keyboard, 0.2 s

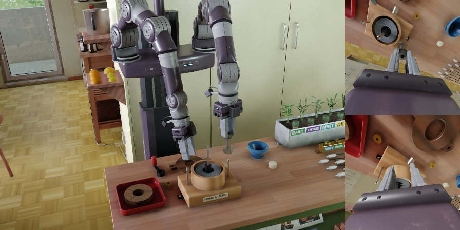R 30 688 1142, 16 96 -22, 49 11 87, 41. L 172 565 1080, 1 100 1, 85 -2 53, 21. Base. Camera 807, -2 41 91, 100 5 0

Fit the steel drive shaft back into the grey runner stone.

R> a23 f26 w26 i2 q13 j5 L> a35 r25 s10 q2 x21
